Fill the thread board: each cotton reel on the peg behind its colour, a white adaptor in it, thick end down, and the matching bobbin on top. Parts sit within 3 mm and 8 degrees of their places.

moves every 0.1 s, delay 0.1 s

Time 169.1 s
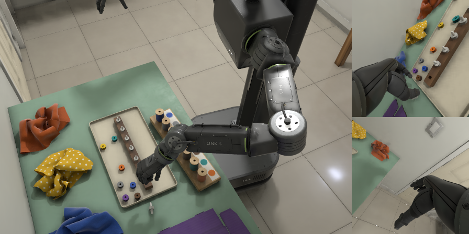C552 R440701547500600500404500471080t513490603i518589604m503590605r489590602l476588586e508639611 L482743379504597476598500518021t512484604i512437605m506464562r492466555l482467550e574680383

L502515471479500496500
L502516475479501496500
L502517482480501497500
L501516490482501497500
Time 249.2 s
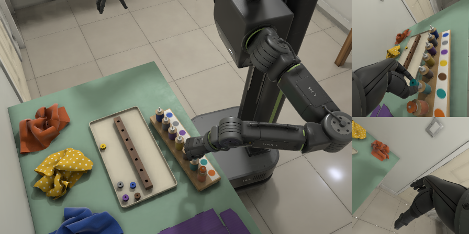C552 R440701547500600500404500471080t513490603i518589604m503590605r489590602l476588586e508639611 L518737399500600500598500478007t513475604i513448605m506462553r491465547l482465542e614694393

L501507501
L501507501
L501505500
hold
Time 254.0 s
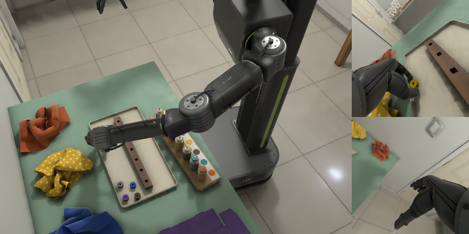C552 R440701547500600500404500471080t513490603i518589604m503590605r489590602l476588586e508639611 L436759423500600500561500421012t513479604i513445605m506464562r491466556l482468550e519694411

L502499500t499497500i500505500
L503495501500499500500i500505500
L505491502500498500500t500499500i500503499
L513486507500496500500t501493498i501507497m500500499r500500499l500500499
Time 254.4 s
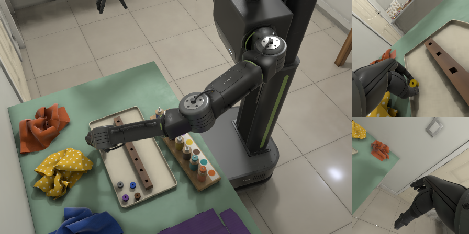C552 R440701547500600500404500471080t513490603i518589604m503590605r489590602l476588586e508639611 L436758423500600500561500421009t512478604i513448606m506464562r491466556l482468550e520693410

L522482512500495500500t502487496i502512495m500500497r500500497l501500498
L535478516500494500500t502485496i502513495
L545474517501493500500i502513495m500500497l501499498e538467465
L554473515501493500500m500500497r500500498l501500498e545464467
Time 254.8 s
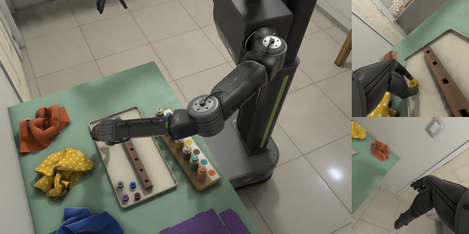C552 R440701547500600500404500471080t513490603i518589604m503590605r489590602l476588586e508638611 L444752427500600499566499425007t513477604i513450605m506464560r492466553l483467548e530685399

L560472511501493500500r500500498
L563473504501493500500m500500497r500500498l500500498
L564473498501493499500
L564475492501493499500t501486496m500500497r500500498l500500498e562486479
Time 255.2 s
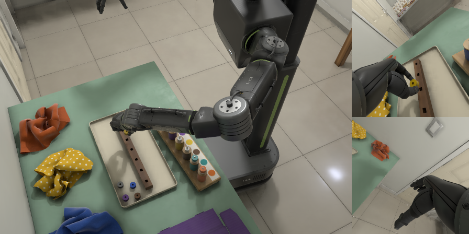C552 R440701547500600500404500471080t513490603i518589604m503590605r489590602l476588586e508639611 L464743430499600499572500431007t513477604i513450605m506463557r492466551l483467546e549674389

L563477487501493499500e566498482
L563478484501493499500e573509485
L562480482501493499500m500499498r500499498l500499499
L558483482500493499500
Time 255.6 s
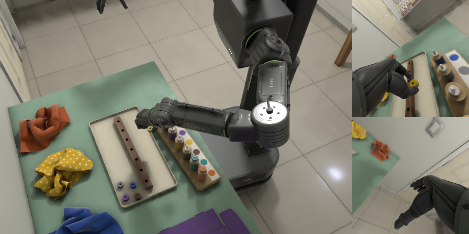C552 R440701547500600500404500471080t513490603i518589604m503590605r489590602l476588586e508639611 L485735426499600500578501437007t513476604i513450605m506463554r492466549l482467544e573676383

L552487485500493498500
L542493489500494498500
L532499493500495498500
L520504496500496499500
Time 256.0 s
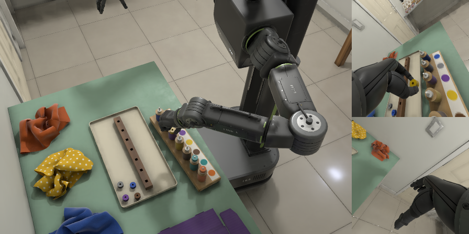C552 R440701547500600500404500471080t513490603i518589604m503590605r489590602l476588586e508639611 L502731421499600500583501444008t513476604i513450605m506462553r492465548l482466544e592683384

L510505498i502513496r500499499l500499499
L504504500
hold
hold
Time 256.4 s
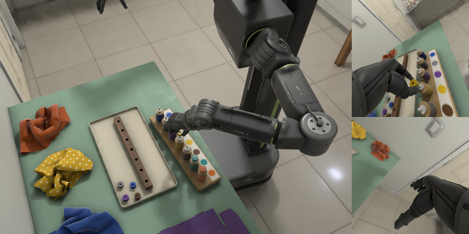C552 R440701547500600500404500471080t513490603i518589604m503590605r489590602l476588586e508639611 L505733420500600500584500446008t513476604i513449605m506462553r492464547l482465543e595684385

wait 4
L500500500
L500503500
L500505500
L500506500
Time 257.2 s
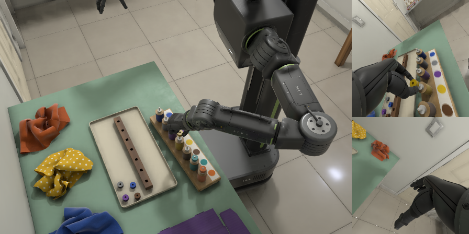C552 R440701547500600500404500471080t513490603i518589604m503590605r489590602l476588586e508639611 L505734420500600500584500446008t513476604i513449605m506462553r492464547l482465543e595684385

L500507500
L501507500
L501507500
L501506500
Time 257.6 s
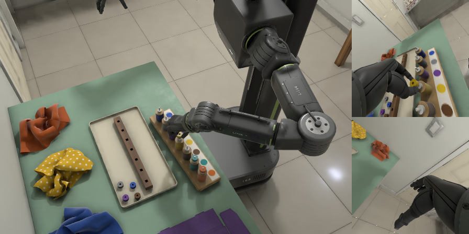C552 R440701547500600500404500471080t513490603i518589604m503590605r489590602l476588586e508639611 L505736420500600500584500446008t513476604i513449605m506462553r492464547l482465543e594684385

L501506500
L501506501
L501505501
hold
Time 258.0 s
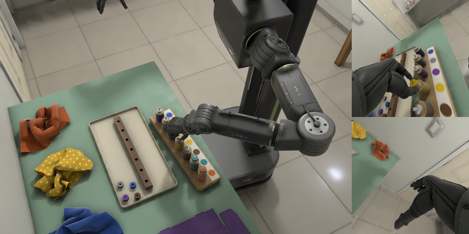C552 R440701547500600500404500471080t513490603i518589604m503590605r489590602l476588586e508639611 L505738420500600500584500446008t513476604i513449605m506462553r492464547l482465543e594684385

hold
L501500500
hold
hold
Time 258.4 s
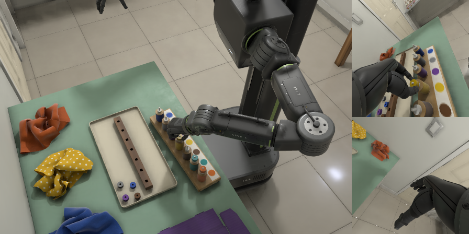C552 R440701547500600500404500471080t513490603i518589604m503590605r489590602l476588586e508639611 L505739420500600500584500446008t513476604i513449605m506462553r492464547l482465543e594684385

L500500501500502500500t501490498i502510497
L500500501500503500500t500497499i500503499
L500500500500504500500t500501500i500499500
L501500500500503500500t500501500i500499500
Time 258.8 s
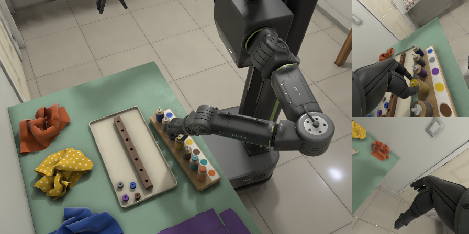C552 R440701547500600500404500471080t513490603i518589604m503590605r489590602l476588586e508639611 L505739420500600500583500444009t513477604i513449605m506462553r492464547l482465543e593684385

L501499500500503500500t500502500i500498500
L501498501500503500500t500502500i500498500
L501493501500503500500t500507500i500491500m500500502r500500501l500500501
L499488499t500507500i500490500m500501504l500501503
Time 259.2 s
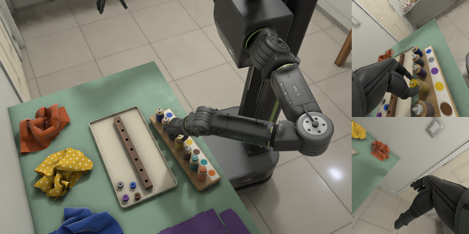C552 R440701547500600500404500471080t513490603i518589604m503590605r489590602l476588586e508639611 L505739420500600500581500441012t513479604i513446606m506462553r492464547l482465543e593684385

L490488493t500505500m500502506r500502505l500502505
L480492486m499501506r500501503
L467500477m499500505l500500503
L457506470m500499504r500500502l500500502
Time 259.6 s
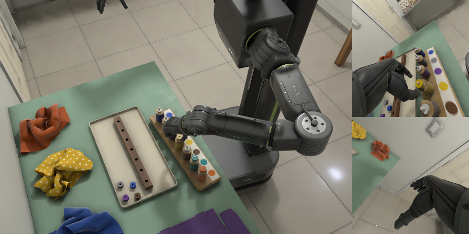C552 R440701547500600500404500471080t513490603i518589604m503590605r489590602l476588586e508639611 L501736417500600500580500440022t513485604i513437606m505464559r492466551l482467547e588682384

L451510465e450485498
L449512464499501501500m500500501e447488500
L449514463r500500502l501500501e444490504
L449516463e443498507
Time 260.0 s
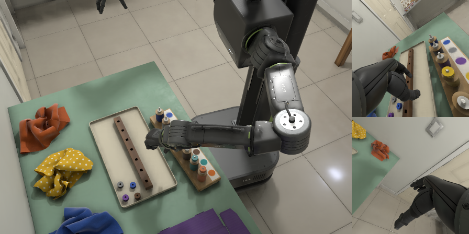C552 R440701547500600500404500471080t513490603i518589604m503590605r489590602l476588586e508638611 L484739405501600501580500440022t513485604i513437606m505463562r492466553l482467549e570677383

L449517463
L450518464499500501500r500500501
L454519468r500500501
L461519472
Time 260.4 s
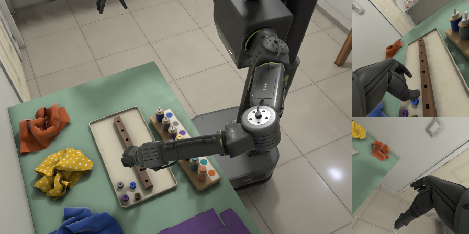C552 R440701547500600500404500471080t513490603i518589604m503590605r489590602l476588586e508639611 L467745393501600501579500439022t513485604i513437606m505464562r492466555l482467550e551681387

L470518479499500501500
L479517486
L489514492
L496510497
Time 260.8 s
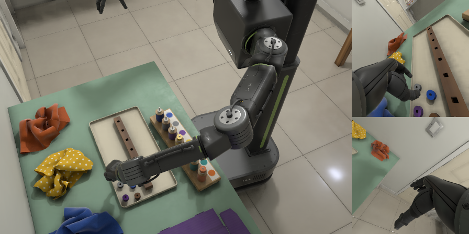C552 R440701547500600500404500471080t513490603i518589604m503590605r489590602l476588586e508639611 L456752385501600501579500439022t513485604i513437606m505464562r492466555l482467550e539687393

L500506499
hold
L501500500
hold
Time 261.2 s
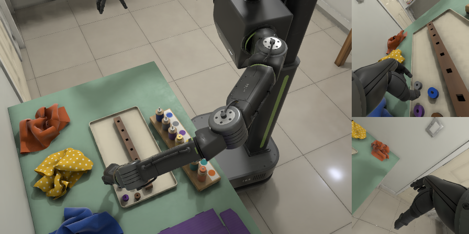C552 R440701547500600500404500471080t513490603i518589604m503590605r489590602l476588586e508639611 L456754385500600500579500439022t513485604i513437606m505464562r492466555l482467550e539688393

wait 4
L501506501t500495500i500505500
L500513501
L500515502i500505500
L500511501t500496500i500506500
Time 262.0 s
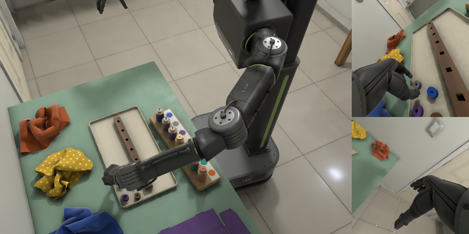C552 R440701547500600500404500471080t513490603i518589604m503590605r489590602l476588586e508639611 L456756385500600500579500439016t513481604i513440606m505464562r492466555l482467550e538690394

L501506501i500506500
Lt500497500i500506500
Lt499497500i500506500
Lt499496500i500506500
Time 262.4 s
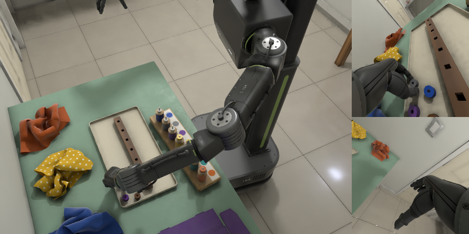C552 R440701547500600500404500471080t513490603i518589604m503590605r489590602l476588586e508639611 L455759385500600500579500439010t513478604i513447606m505464562r492466555l482467550e538691394

L502495501t500499500i500503499
L503491503t501495499i501507498
L507485510t501489497i502511496m500500498r500500498l500500498
L513481518t502484495i503515494m500500497
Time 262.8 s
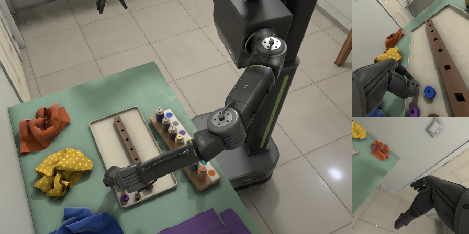C552 R440701547500600500404500471080t513490603i518589604m503590605r489590602l476588586e508639611 L456757386500600500579500439008t513477604i513450606m505464562r492466555l482467549e540689393

L520477528r500500498
L526474536t501484495i502515494m500500497r500500498l501500498
L530473543t501485496m500500497r500500498
L533472547r500500498l501500498
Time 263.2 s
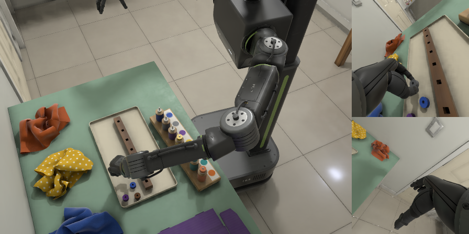C552 R440701547500600500404500471080t513490603i518589604m503590605r489590602l476588586e508639611 L462750395500600499579500439007t513477604i514450605m505463558r492466552l482467547e551682387

L534473550
L534474551m500500497r500500498l500500498e530484493
L535476551e527485495
L535477551
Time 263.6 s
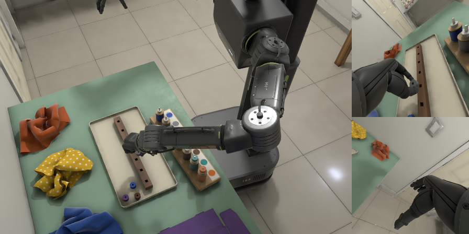C552 R440701547500600500404500471080t513490603i518589604m503590605r489590602l476588586e508639611 L475740414499600499579500439007t513477604i513450605m505463555r492466550l483467545e562676385

L536478551t502484495m500499498r499499498l500499499
L535479551
L533482547
L529487542
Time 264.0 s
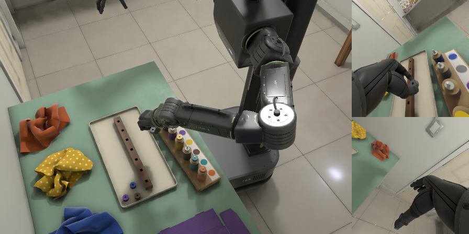C552 R440701547500600500404500471080t513490603i518589604m503590605r489590602l476588586e508639611 L486733431499600499579500439008t513477604i513450605m505462553r491465548l482466544e569674384

L523493534t501485496r500499499l500499499
L518500526
L511504515
L506505507
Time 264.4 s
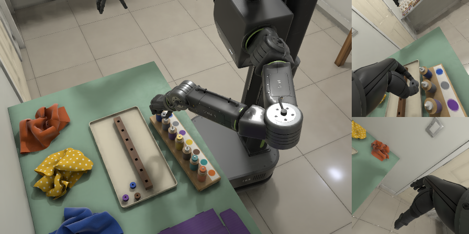C552 R440701547500600500404500471080t513490603i518589604m503590605r489590602l476588586e508639611 L492732440500600500579500439008t513477604i513450605m505462553r491464548l482465543e570674384

hold
L501502501
hold
hold
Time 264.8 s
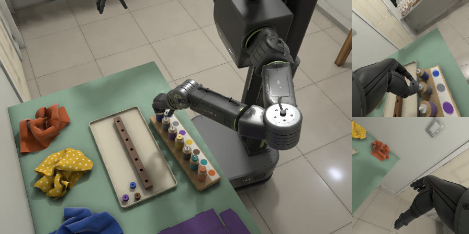C552 R440701547500600500404500471080t513490603i518589604m503590605r489590602l476588586e508639611 L493733441500600500579500439006t513475604i513452605m505462553r492464547l482465543e570674384

Lt502485495i502512496r500499499
hold
hold
hold
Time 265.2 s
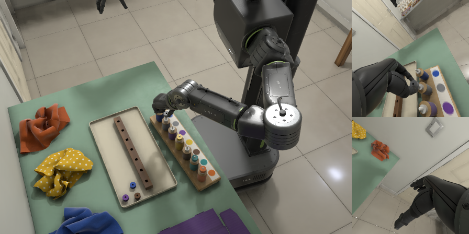C552 R440701547500600500404500471080t513490603i518589604m503590605r489590602l476588586e508639611 L493733441500600500579500439005t513474604i513451605m505462553r492464547l482465543e570674384

Lt501488496i502515494
hold
hold
L501500500
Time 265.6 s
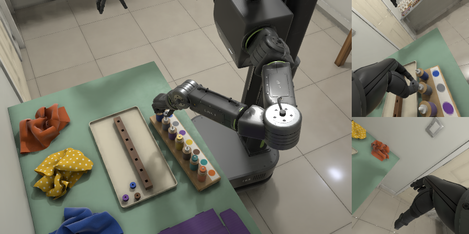C552 R440701547500600500404500471080t513490603i518589604m503590605r489590602l476588586e508639611 L493733441500600500579500439005t513474604i513451605m505462553r492464547l482465543e570674384

L500502501e496496501
L500504501
L500506501
L500507500
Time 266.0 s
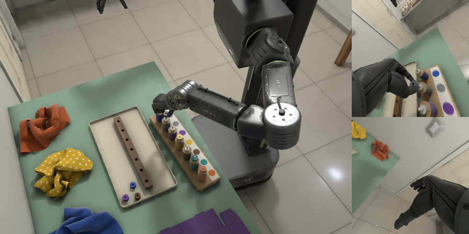C552 R440701547500600500404500471080t513490603i518589604m503590605r489590602l476588586e508638611 L493734441500600500579500439005t513474604i513451605m505462553r492464547l482465543e569673384

L501507500
L501507500
L501507501e499506499
L501507501e499507499
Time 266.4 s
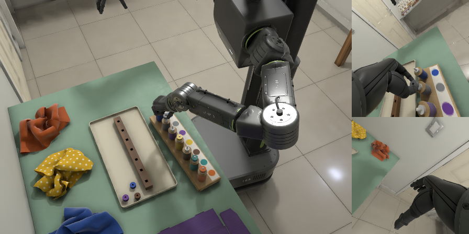C552 R440701547500600500404500471080t513490603i518589604m503590605r489590602l476588586e508638611 L493737441500600500579500439005t513474604i513451605m505462553r492464547l482465543e569674384

L501506501
L501505500
hold
hold
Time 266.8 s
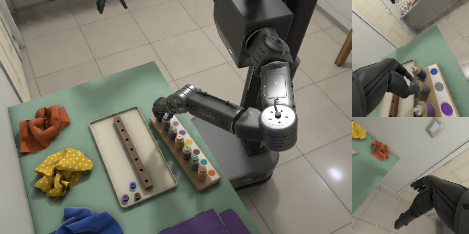C552 R440701547500600500404500471080t513490603i518589604m503590605r489590602l476588586e508638611 L493739441500600500579500439005t513474604i513451605m505462553r492464547l482465543e568676384

hold
hold
hold
hold
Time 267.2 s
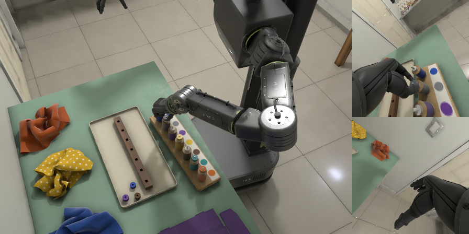C552 R440701547500600500404500471080t513490603i518589604m503590605r489590602l476588586e508638611 L493739441500600500579500439005t513474604i513451605m505462553r492464547l482465543e569676384

hold
hold
hold
hold
